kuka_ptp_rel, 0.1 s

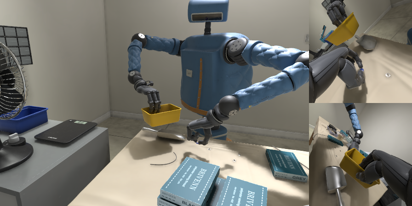R joints 110 3 -134 84 -137 -26 -126, 473 140 141, -4 43 -90, -8 90 43, 0, tips 17 38 123, 24 54 124, 6 53 123, -13 51 120. L joints 41 87 -65 115 107 -30 -52, 390 351 44, 3 -5 -100, -52 85 -6, 1, tips 17 -31 107, 25 -54 109, 6 -44 69, -13 -41 62. Torso joints 303. Camera 896 964 443, -43 -86 -28, -89 45 1

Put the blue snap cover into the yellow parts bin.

L: PTP_REL {A1 1.33, A2 1.76, A3 1.55, A4 2.61, A5 -2.53, A6 -1.16, A7 6.35}
L: GRIP(0.1)
